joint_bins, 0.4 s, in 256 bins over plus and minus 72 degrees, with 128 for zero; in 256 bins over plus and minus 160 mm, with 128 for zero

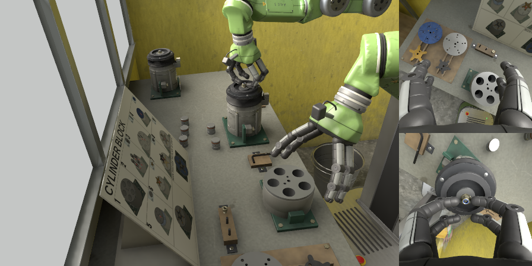R joints -6 -1 88 14 120 143 -170, 515 -166 178, -15 -8 -98, 48 -88 0, 18, tips 19 -17 131, 18 17 131, -18 17 131, -18 -17 131. L joints 10 -6 42 89 143 113 -124, 591 289 199, 54 9 -84, 21 -98 3, 126, tips 18 74 147, 18 -74 147, -18 -74 147, -18 74 147. Torso joints 777. Base. Camera 899 690 637, -19 -80 -57, -96 29 -8

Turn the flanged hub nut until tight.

128 128 128 128 128 128 128 24 128 133 128 128 124 128 128 124 128 128 132 128 128 128 128 128 128 128 128 255 128 128 128 128 128 128 128 128 128 128 128 128 128 128 128 128
